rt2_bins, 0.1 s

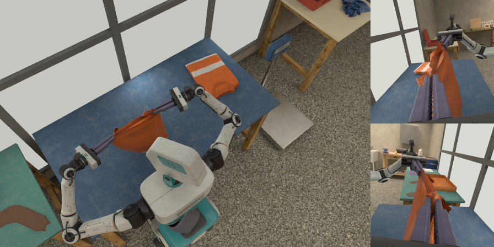R 430 -133 382, 18 97 -15, 98 -18 0, 7. L 424 136 377, 21 -97 -14, -98 -21 0, 3. Base. Camera -295 249 1684, 38 -31 -87, -60 -80 3

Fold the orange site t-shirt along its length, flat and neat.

0 132 128 127 129 128 127 241 132 128 126 127 128 129 253 128 128 128
